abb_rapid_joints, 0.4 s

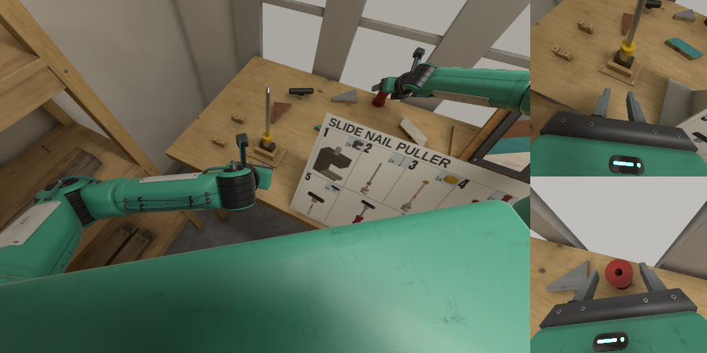R joints 87 63 -118 75 -128 24 60, 739 -589 73, 69 -16 -70, -22 -98 1, 76. L joints 52 21 -88 126 10 -89 -105, 460 -46 95, 66 -27 -71, -37 -93 1, 30. Torso joints 681. Base. Camera 121 -13 634, 49 -8 -87, -17 -99 0
T_ROB_R: MoveAbsJ [87.3,62.6,-117.8,75.2,-128.3,24.1,59.6], vmax, fine, tool0;
T_ROB_R: g_MoveTo 76.0;
T_ROB_L: MoveAbsJ [52.1,20.9,-87.7,125.7,10.0,-89.2,-104.9], vmax, fine, tool0;
T_ROB_L: g_MoveTo 30.4;
Set_torso [680.9];
Set_base [0.0,0.0,0.0];

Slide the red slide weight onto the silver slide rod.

T_ROB_R: MoveAbsJ [86.7,61.6,-117.8,73.5,-127.8,23.3,59.2], vmax, fine, tool0;
